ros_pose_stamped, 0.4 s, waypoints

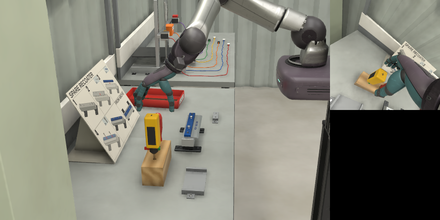R 552 317 258, 1 1 -100, 100 -1 1, 86, tips 15 -4 124, 21 97 125, 4 97 125, -12 98 121, -27 96 107. Base. Camera 330 1484 752, 15 -91 -39, -99 -15 -3
pose: {position: {x: 0.5518, y: 0.3173, z: 0.2578}, orientation: {x: 0.709, y: 0.705, z: 0.008, w: 0.002}}
gripper: {position: 0.0862}
thumb: {thumb_x: 0.0150, thumb_y: -0.0039, thumb_z: 0.1240}
index: {index_x: 0.0210, index_y: 0.0971, index_z: 0.1252}
middle: {middle_x: 0.0040, middle_y: 0.0974, middle_z: 0.1250}
ring: {ring_x: -0.0124, ring_y: 0.0978, ring_z: 0.1215}
little: {little_x: -0.0273, little_y: 0.0960, little_z: 0.1065}
base: {forward: 0.0000, left: 0.0000, turn_left: 0.000}

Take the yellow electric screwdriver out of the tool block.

pose: {position: {x: 0.5621, y: 0.3167, z: 0.2537}, orientation: {x: 0.707, y: 0.707, z: -0.001, w: -0.002}}
thumb: {thumb_x: 0.0150, thumb_y: -0.0039, thumb_z: 0.1239}
index: {index_x: 0.0208, index_y: 0.0973, index_z: 0.1253}
middle: {middle_x: 0.0039, middle_y: 0.0973, middle_z: 0.1250}
ring: {ring_x: -0.0124, ring_y: 0.0976, ring_z: 0.1215}
little: {little_x: -0.0278, little_y: 0.0978, little_z: 0.1056}
base: {forward: 0.0002, left: 0.0000, turn_left: 0.000}
